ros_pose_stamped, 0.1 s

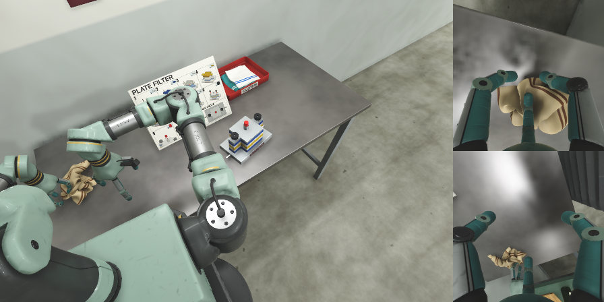R 416 6 200, 1 0 -100, -57 82 0, 119, tips 0 -68 147, 58 34 146, -59 34 147. L 602 293 30, 0 0 -100, 67 74 0, 44, tips 0 30 147, 26 -15 147, -25 -15 147. Base. Camera -102 -171 913, 52 -23 -82, -47 -88 -5
right_pose: {position: {x: 0.4162, y: 0.0057, z: 0.2001}, orientation: {x: -0.296, y: 0.955, z: -0.001, w: 0.005}}
right_gripper: {position: 0.1191}
right_thumb: {thumb_x: 0.0000, thumb_y: -0.0677, thumb_z: 0.1469}
right_index: {index_x: 0.0584, index_y: 0.0336, index_z: 0.1465}
right_middle: {middle_x: -0.0585, middle_y: 0.0339, middle_z: 0.1468}
left_pose: {position: {x: 0.6022, y: 0.2932, z: 0.0299}, orientation: {x: -0.358, y: -0.934, z: 0.001, w: 0.002}}
left_gripper: {position: 0.0435}
left_thumb: {thumb_x: 0.0000, thumb_y: 0.0298, thumb_z: 0.1466}
left_index: {index_x: 0.0260, index_y: -0.0148, index_z: 0.1467}
left_middle: {middle_x: -0.0255, middle_y: -0.0148, middle_z: 0.1465}
base: {forward: 0.0000, left: 0.0000, turn_left: 0.000}

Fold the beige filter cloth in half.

right_pose: {position: {x: 0.4161, y: 0.0058, z: 0.2002}, orientation: {x: -0.297, y: 0.955, z: -0.001, w: 0.004}}
right_gripper: {position: 0.1196}
right_thumb: {thumb_x: 0.0000, thumb_y: -0.0678, thumb_z: 0.1469}
right_index: {index_x: 0.0586, index_y: 0.0339, index_z: 0.1464}
right_middle: {middle_x: -0.0588, middle_y: 0.0341, middle_z: 0.1467}
left_pose: {position: {x: 0.6031, y: 0.2916, z: 0.0191}, orientation: {x: -0.357, y: -0.934, z: 0.000, w: 0.001}}
left_gripper: {position: 0.0439}
left_thumb: {thumb_x: 0.0000, thumb_y: 0.0300, thumb_z: 0.1466}
left_index: {index_x: 0.0264, index_y: -0.0149, index_z: 0.1468}
left_middle: {middle_x: -0.0257, middle_y: -0.0148, middle_z: 0.1468}
